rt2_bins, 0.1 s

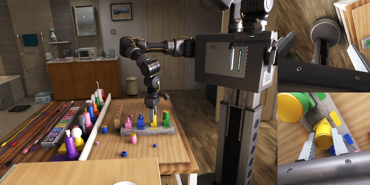R 397 -253 99, 0 -1 -100, 88 48 0, 33. L 378 221 432, 0 0 -100, 23 -97 0, 110. Base. Camera 1113 508 580, -60 -74 -30, -77 64 -5

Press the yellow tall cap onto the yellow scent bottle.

0 128 128 129 127 127 128 149 128 128 128 128 128 128 0 128 128 128
